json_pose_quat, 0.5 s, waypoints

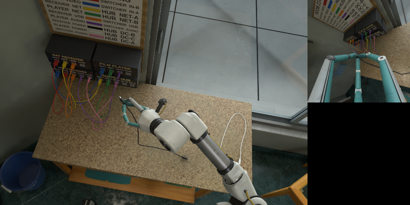R 514 -90 498, 56 60 -57, -39 -42 -82, 7, tips 0 -15 200, 7 1 199, -7 1 199. Base. Camera 83 -174 1419, 45 -2 -89, 12 -99 8
{"arm": {"position": [0.514, -0.090, 0.498], "rotation": [0.432, -0.824, 0.326, -0.169], "gripper": 0.007, "thumb": [0.000, -0.015, 0.200], "index": [0.007, 0.001, 0.199], "middle": [-0.007, 0.001, 0.199]}, "base": [0.000, 0.000, 0.000]}

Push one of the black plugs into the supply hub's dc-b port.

{"arm": {"position": [0.514, -0.087, 0.498], "rotation": [0.430, -0.826, 0.323, -0.170], "gripper": 0.005, "index": [-0.006, -0.001, 0.194], "middle": [0.006, 0.000, 0.194]}}
